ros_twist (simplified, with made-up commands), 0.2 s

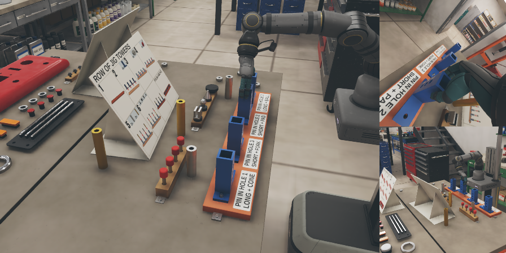R 512 316 1027, 0 -1 -100, 0 100 -1, 34, tips 13 14 105, 18 61 105, 4 61 105. Base. Camera 421 1298 1521, 23 -81 -54, -96 -27 0

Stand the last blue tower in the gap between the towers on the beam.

twist: {linear: {x: 0.003, y: 0.001, z: -0.009}, angular: {x: 0.00, y: 0.00, z: 0.00}}
gripper: {position: 0.019}
thumb: {thumb_x: 0.000, thumb_y: 0.000, thumb_z: 0.000}
index: {index_x: 0.000, index_y: 0.000, index_z: 0.000}
middle: {middle_x: 0.000, middle_y: 0.000, middle_z: 0.000}
cmd_vel: {linear: {x: 0.000, y: 0.000}, angular: {z: 0.00}}
